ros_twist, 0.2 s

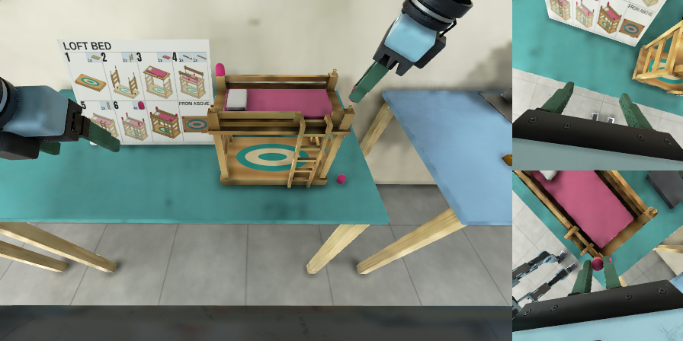R 540 -186 295, 15 25 -96, 86 -50 1, 21. L 430 276 267, 42 3 -91, 7 -100 0, 84. Base. Head 0 53. Camera 201 0 505, 60 0 -80, 0 -100 0

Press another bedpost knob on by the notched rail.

right_twist: {linear: {x: 0.000, y: 0.000, z: -0.026}, angular: {x: 0.00, y: 0.00, z: 0.00}}
right_gripper: {position: 0.000}
left_twist: {linear: {x: 0.000, y: 0.000, z: 0.000}, angular: {x: 0.00, y: 0.00, z: 0.00}}
left_gripper: {position: 0.084}
cmd_vel: {linear: {x: 0.000, y: 0.000}, angular: {z: 0.00}}
head: {pan: 0.00, tilt: 0.00}
